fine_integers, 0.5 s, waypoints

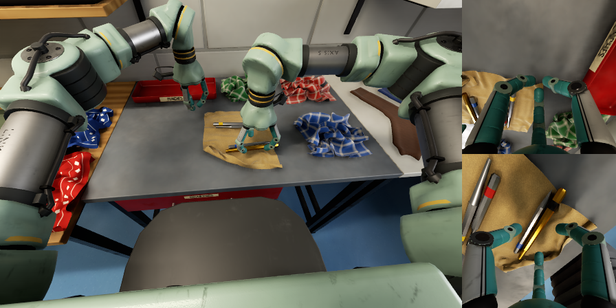R 446 -105 817, -1 0 -100, -100 -7 1, 63, tips 0 -40 146, 34 20 146, -34 20 146. L 626 80 840, 0 0 -100, 75 66 0, 15, tips 0 16 146, 14 -7 147, -13 -8 147. Base. Head -5 51. Camera 102 -7 1207, 62 -5 -78, -8 -100 0
44598,-10521,81730,22958,-21383,-51,6320,0,-4002,14631,3412,1979,14642,-3406,1968,14627,62597,7996,83961,-12906,-28637,9,1465,0,1554,14641,1355,-739,14690,-1294,-758,14695,0,0,0,-817,8969

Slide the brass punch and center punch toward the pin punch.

44831,-10394,81473,22953,-21387,-53,6339,0,-4021,14632,3360,1934,14639,-3420,1989,14626,62587,7992,83978,-12904,-28637,2,1486,0,1586,14722,1319,-783,14660,-1351,-791,14698,-9,12,0,-817,8969
